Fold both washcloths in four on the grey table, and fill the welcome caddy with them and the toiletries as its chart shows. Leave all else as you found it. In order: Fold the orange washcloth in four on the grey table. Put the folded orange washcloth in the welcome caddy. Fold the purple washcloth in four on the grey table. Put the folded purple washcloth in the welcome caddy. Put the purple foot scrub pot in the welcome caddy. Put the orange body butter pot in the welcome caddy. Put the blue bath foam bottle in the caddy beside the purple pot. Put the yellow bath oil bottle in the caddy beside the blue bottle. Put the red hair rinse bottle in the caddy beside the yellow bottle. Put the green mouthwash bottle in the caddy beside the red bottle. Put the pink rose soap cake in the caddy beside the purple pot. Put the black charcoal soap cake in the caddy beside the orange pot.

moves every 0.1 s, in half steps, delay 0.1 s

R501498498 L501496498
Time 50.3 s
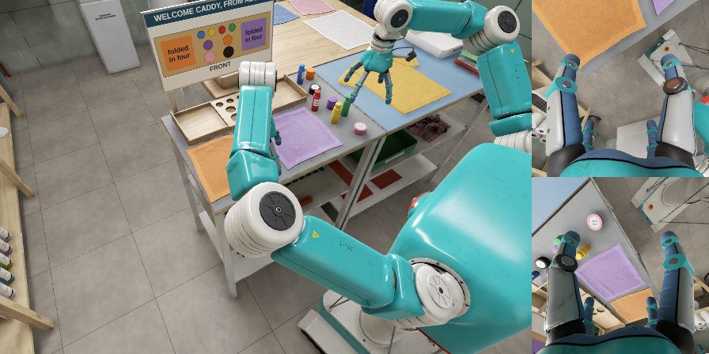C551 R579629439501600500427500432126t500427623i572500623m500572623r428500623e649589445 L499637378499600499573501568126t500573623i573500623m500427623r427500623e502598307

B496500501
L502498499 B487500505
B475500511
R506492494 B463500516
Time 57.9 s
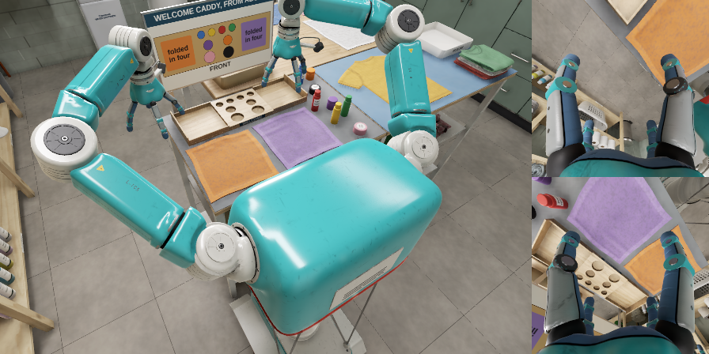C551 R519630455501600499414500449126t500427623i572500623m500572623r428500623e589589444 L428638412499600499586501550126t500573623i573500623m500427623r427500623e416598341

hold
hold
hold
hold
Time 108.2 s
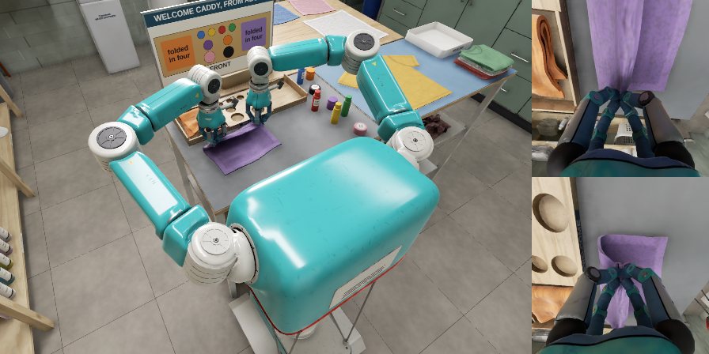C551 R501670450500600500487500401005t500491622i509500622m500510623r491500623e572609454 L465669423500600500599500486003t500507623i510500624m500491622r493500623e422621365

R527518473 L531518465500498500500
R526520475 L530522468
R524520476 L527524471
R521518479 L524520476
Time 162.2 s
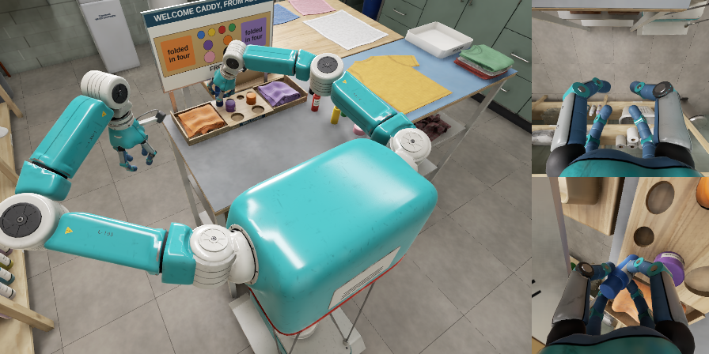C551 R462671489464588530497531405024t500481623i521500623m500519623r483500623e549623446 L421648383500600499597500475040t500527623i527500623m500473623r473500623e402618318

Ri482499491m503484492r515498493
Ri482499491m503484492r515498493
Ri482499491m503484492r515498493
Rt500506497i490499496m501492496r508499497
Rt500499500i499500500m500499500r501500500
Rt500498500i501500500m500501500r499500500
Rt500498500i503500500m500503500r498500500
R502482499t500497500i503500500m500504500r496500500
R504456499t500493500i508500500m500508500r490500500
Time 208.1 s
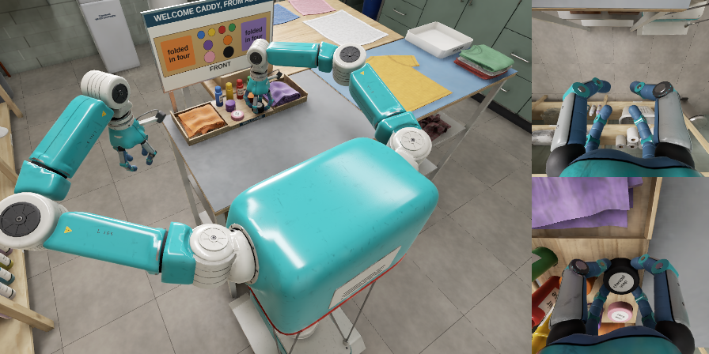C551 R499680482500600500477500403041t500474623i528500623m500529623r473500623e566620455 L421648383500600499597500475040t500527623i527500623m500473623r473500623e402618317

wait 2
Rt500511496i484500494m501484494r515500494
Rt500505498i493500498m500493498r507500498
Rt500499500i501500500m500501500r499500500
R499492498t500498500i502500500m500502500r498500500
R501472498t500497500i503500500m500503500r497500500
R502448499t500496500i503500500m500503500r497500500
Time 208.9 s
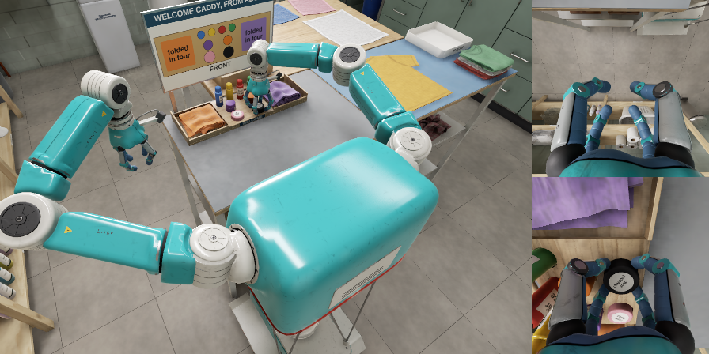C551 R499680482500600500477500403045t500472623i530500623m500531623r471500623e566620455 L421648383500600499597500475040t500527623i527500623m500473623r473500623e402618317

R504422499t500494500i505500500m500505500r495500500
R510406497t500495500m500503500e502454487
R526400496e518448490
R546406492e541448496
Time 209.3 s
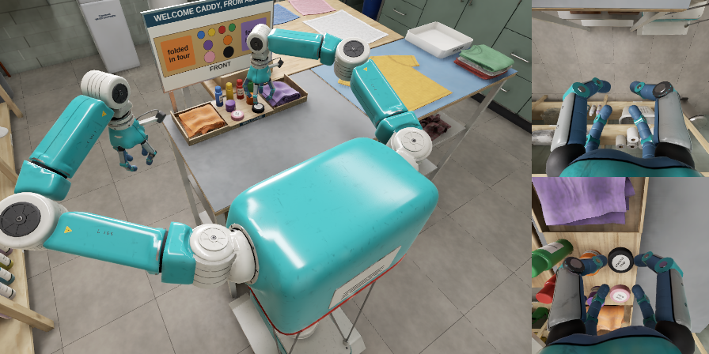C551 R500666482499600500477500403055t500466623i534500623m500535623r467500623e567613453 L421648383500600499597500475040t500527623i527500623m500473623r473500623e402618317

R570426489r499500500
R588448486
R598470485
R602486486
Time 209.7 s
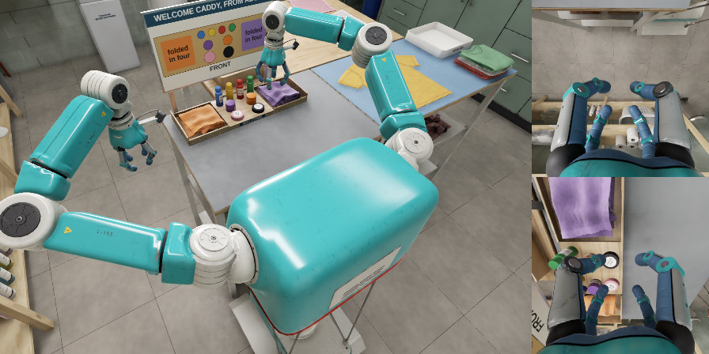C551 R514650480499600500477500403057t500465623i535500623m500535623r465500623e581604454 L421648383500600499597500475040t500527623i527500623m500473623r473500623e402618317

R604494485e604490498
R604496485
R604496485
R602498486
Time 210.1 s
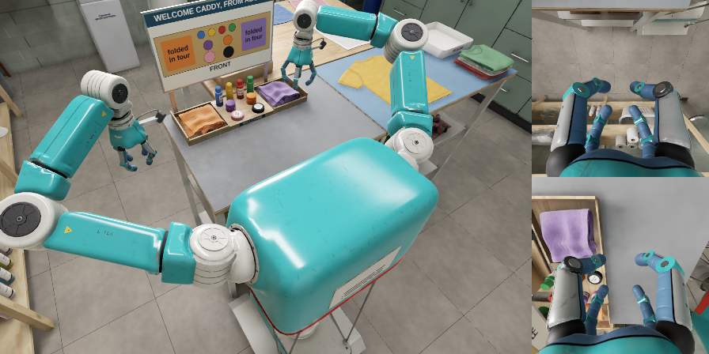C551 R536648477499600500477500403057t500465623i535500623m500535623r465500623e604602453 L421648383500600499597500475040t500527623i527500623m500473623r473500623e402618317

R602498486
R600498484
R584498487
R562498491
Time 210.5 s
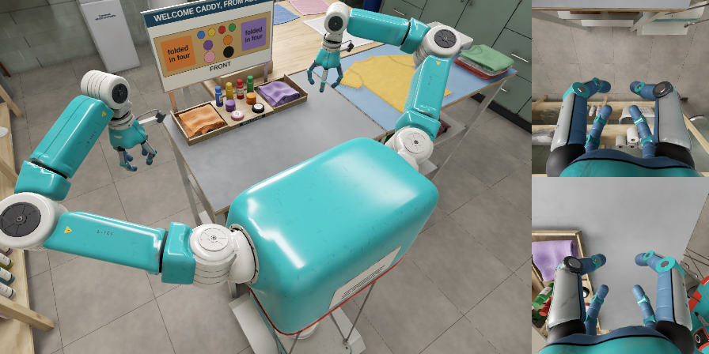C551 R555648474499600500477500403057t500465623i535500623m500535623r465500623e625604448 L421648383500600499597500475040t500527623i527500623m500473623r473500623e402618317

R534496494e526498484
hold
hold
R500498500
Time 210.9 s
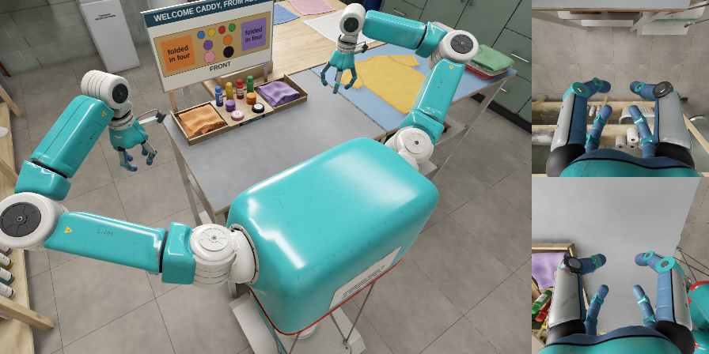C551 R566648473499600500477500403057t500465623i535500623m500535623r465500623e632604445 L421648383500600499597500475040t500527623i527500623m500473623r473500623e402618317

hold
hold
hold
hold
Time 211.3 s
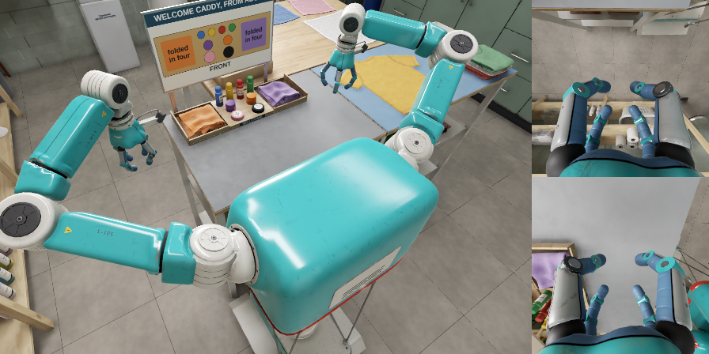C551 R566648473499600500477500403057t500465623i535500623m500535623r465500623e632604445 L421648383500600499597500475040t500527623i527500623m500473623r473500623e402618317

hold
hold
hold
hold
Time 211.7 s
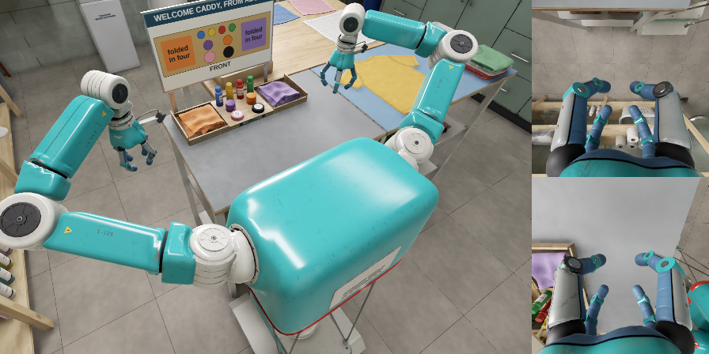C551 R566648473500600500477500403057t500465623i535500623m500535623r465500623e632604445 L421648383500600500597500475040t500527623i527500623m500473623r473500623e402618317

done
